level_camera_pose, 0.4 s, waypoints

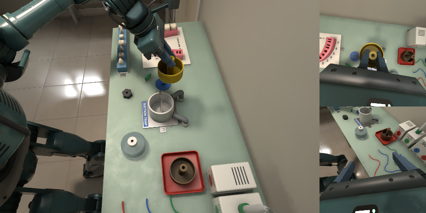R -169 447 -66, 43 60 67, 90 -28 -32, 110. L 23 376 384, 52 85 -1, -4 1 -100, 20. Base. Camera 609, -2 86 51, 100 2 0
R458612233543560567590472468110 L506594346552585499496501400020 B500500500

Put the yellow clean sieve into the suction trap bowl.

L498598334552585494488500401000
